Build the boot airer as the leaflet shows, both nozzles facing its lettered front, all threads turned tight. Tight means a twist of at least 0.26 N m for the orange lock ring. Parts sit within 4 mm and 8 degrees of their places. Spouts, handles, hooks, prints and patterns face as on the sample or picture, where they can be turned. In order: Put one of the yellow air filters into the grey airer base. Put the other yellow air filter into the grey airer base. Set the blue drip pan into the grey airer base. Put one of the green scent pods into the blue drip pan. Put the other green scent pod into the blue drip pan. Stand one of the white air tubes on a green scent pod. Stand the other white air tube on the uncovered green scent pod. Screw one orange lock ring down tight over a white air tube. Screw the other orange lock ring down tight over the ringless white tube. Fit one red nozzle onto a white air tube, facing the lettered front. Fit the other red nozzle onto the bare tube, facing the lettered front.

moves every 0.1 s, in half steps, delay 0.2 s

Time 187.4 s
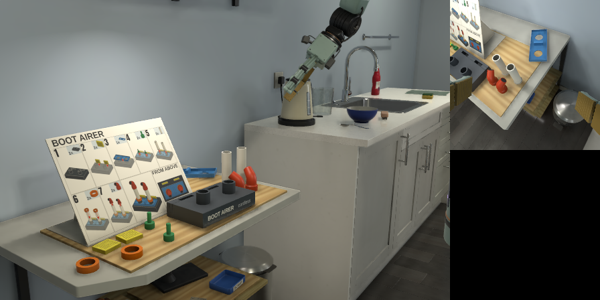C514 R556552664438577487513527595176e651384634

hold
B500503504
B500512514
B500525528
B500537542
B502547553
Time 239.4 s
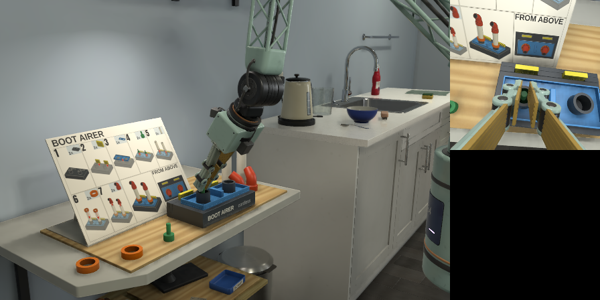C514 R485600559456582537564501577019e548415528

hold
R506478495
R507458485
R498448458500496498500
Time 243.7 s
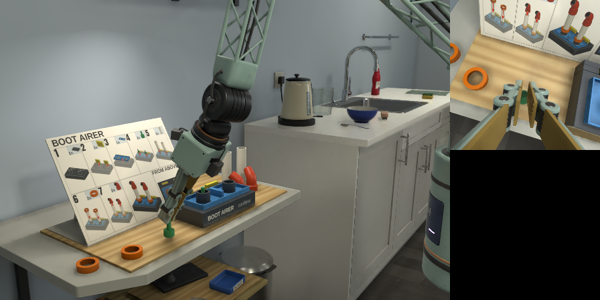C514 R465607523455586523548501588010e542423510

R569442556500514498500
R570456566502516498500
R571464574502518498500
R568470580502518498500
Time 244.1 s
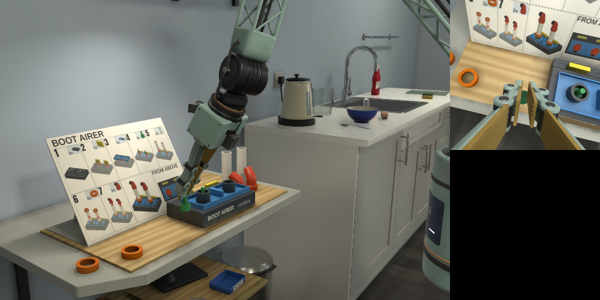C514 R477592532457587525553502585010e555409515

R564476587502516498500
R556482591504518498500
R551488596504518498500
R543496601502518498500
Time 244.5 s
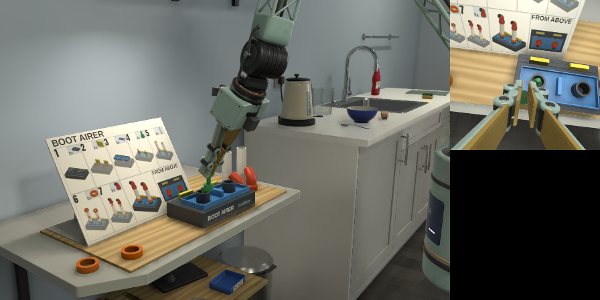C514 R491585548460587530563502578010e564400524

R537504603502518498500
R526514592504514498500
R517520579504510498500
R509526555
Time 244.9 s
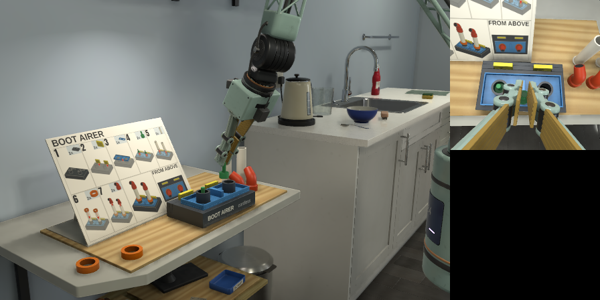C514 R501583570464587534571502570010e568398537

R503528530504504500500
R501518510
hold
hold
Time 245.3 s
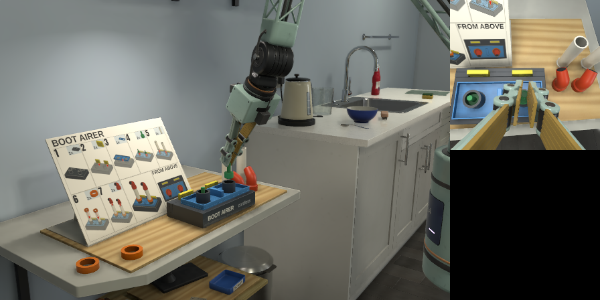C514 R503588582467587536575501567010e564401545

hold
hold
R500502500
R498504500
